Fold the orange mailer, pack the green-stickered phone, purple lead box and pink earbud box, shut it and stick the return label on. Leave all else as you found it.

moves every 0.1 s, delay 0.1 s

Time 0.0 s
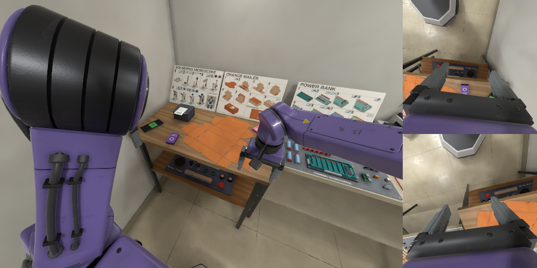C541 R543607321500600500411500546094e590536253 L427597350500600500411500546094e471514284 E527541

hold
R500497500 L500497500
R500490500e500491500 L500490500e500491500
R500482500e500482500 L500482500e500482500
R500476500e500475500 L500476500e500475501
R500479499e500477500 L500478499e500477501
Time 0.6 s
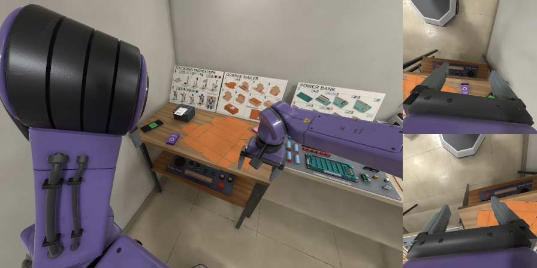C541 R543606321500600500411500546094e590535252 L427596350500600500411500546094e471513284 E527541

R500486499 Le500485501
hold
hold
hold
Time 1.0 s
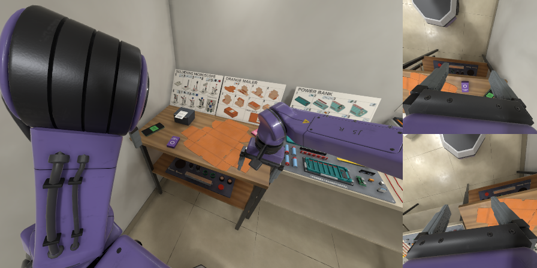C541 R543607320500600500411500546094e590536253 L427597350500600500411500546094e471514284 E527541

hold
hold
B500500503
B500500511
B500500523
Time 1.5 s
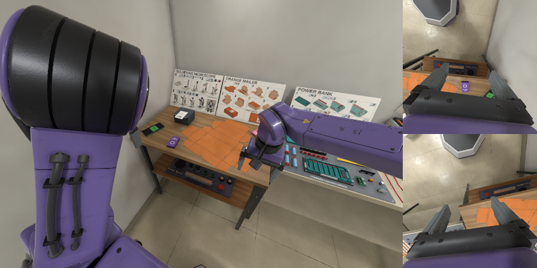C541 R543607320500600500411500546094e590536253 L427597350500600500411500546094e470514284 E527541

R499500501 L498500500 B500500537
R498500501 B500500549
B500500559
R498500500 B500500567
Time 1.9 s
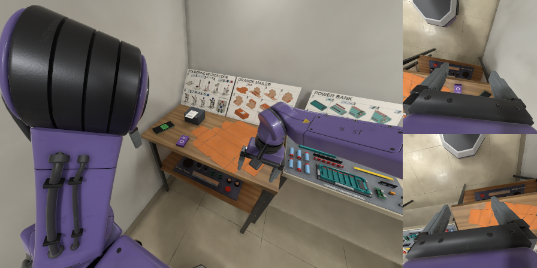C541 R543607321500600500411500546094e589536255 L426597350500600500411500546094e469514284 E527541

L499500499 B500500573
B500500578
B500500581
B500500582
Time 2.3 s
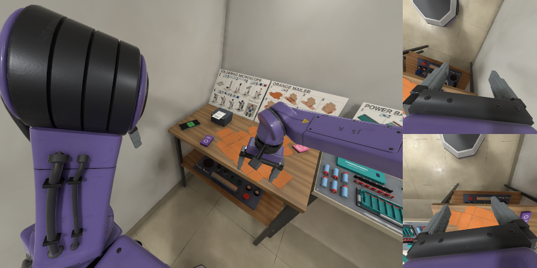C541 R543607321500600500411500546094e590536253 L426597350500600500411500546094e470514284 E527541

B500500580
B500500577
B500500571
B500500564
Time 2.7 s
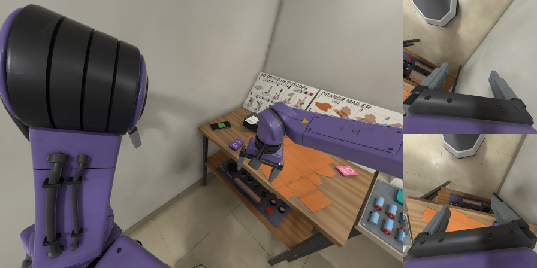C541 R543607321500600500411500546094e589536255 L426597350500600500411500546094e469514283 E527541

B500500554
B500500544
L501499500 B500500532
L502499500 B500500519
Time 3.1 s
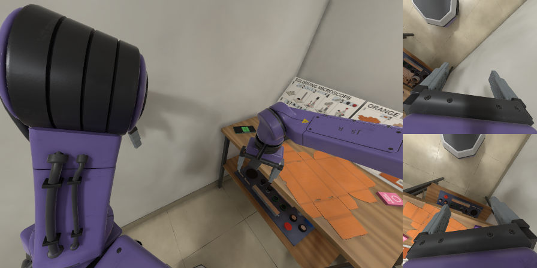C541 R543607321500600500411500546094e590536254 L426597350500600500411500546094e470514284 E527541

R502500499 B501500506
B507500492
L502500501 B516500477
B526499461
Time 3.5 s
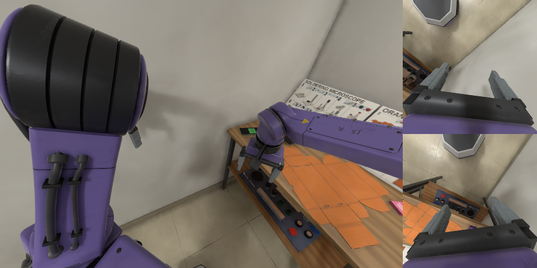C541 R543607321500600500411500546094e590536253 L427597350500600500411500546094e471514285 E527541

R504502503 L505501504 B536498448
B544498439
R504501501 L504500502 B550497432
B554496425
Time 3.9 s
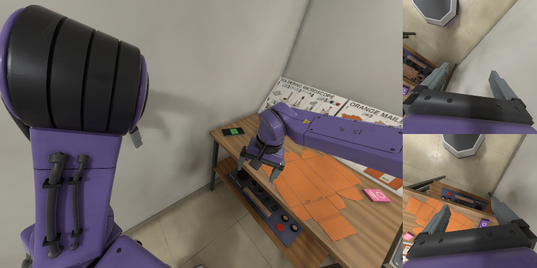C541 R543607320500600500411500546094e592536252 L427597350500600500411500546094e474514287 E527541

B556496421
L502499500 B556496424
B553496427
B549497432
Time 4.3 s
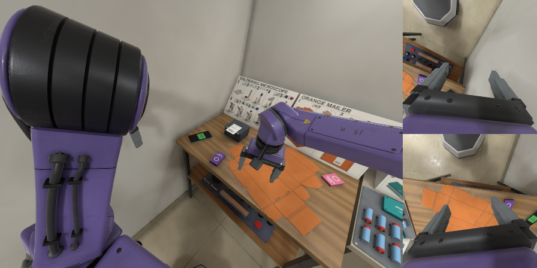C541 R543607320500600500411500546094e592536252 L427597350500600500411500546094e474514287 E527541

B543497441
B536498451
B527499464
R498499498 L498499497 B516499479
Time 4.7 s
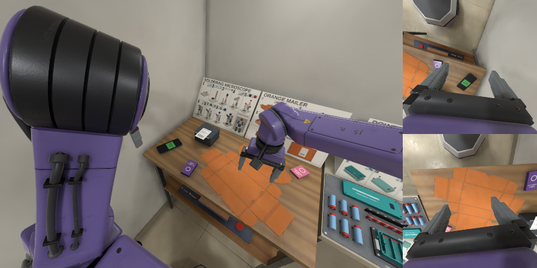C541 R543607320500600500411500546094e590536252 L427597350500600500411500546094e471514285 E527541

hold
R496498498 L495499496
hold
hold
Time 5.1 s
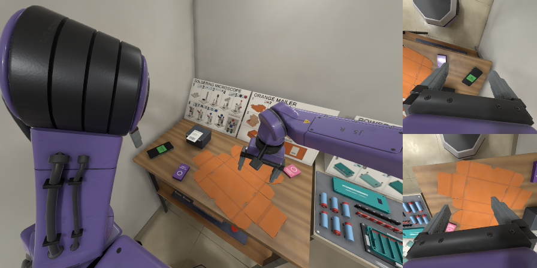C541 R543607321500600500411500546094e590536253 L427597350500600500411500546094e471514284 E527541

hold
hold
hold
hold
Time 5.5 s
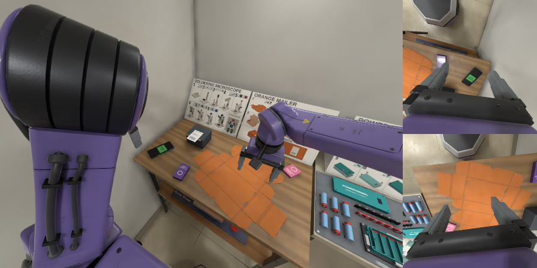C541 R543607320500600500411500546094e590536252 L426597350500600500411500546094e470514284 E527541

hold
hold
hold
E496502
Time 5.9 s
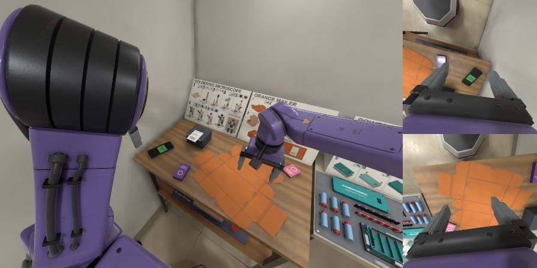C541 R543607321500600500411500546094e590536253 L427597350500600500411500546094e470514284 E527541

E476509
E447521
E418532
E405538
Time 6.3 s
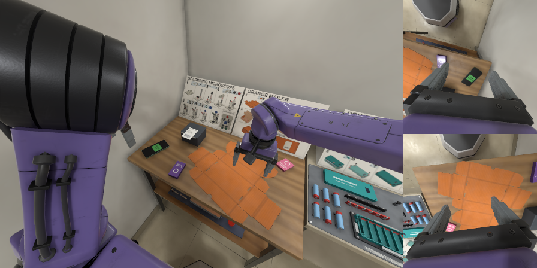C543 R532606326500600500406500535094e587535264 L413596342500600500406500535094e464513281 E520544

E414534
E442523
hold
hold
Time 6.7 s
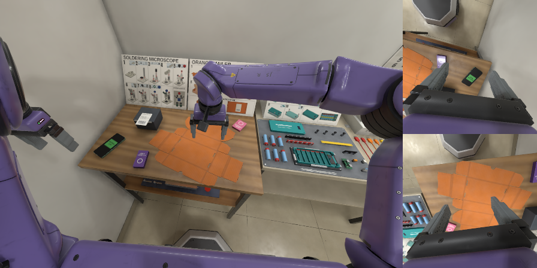C551 R499603334500600500400500503094e571533293 L381593310500600500400500503094e449511269 E501551

hold
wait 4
R500501501
R499502504502501501500
R497505509504503503500
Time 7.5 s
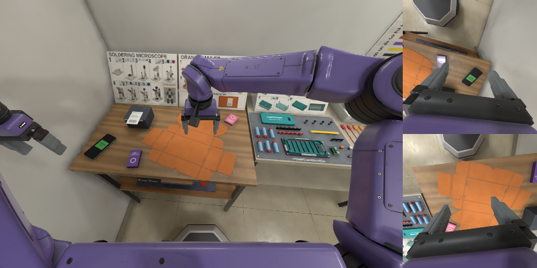C551 R497603334500600500400500500094e569533295 L379593307500600500400500500094e448510268 E500552

R495508515506505505500
R492511521508507507500
R490514527510509509500e507515509
R487516532512510512500e508519510
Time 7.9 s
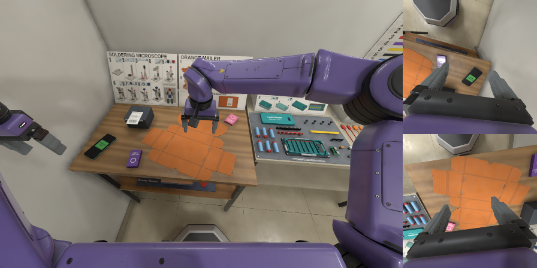C551 R495605338496600505400496505094e570534295 L379593307500600500400500500094e448510268 E500552

R484517536513512515500e511523511
R480517539514514519500
R477517541515515523500
R474516541514516527500
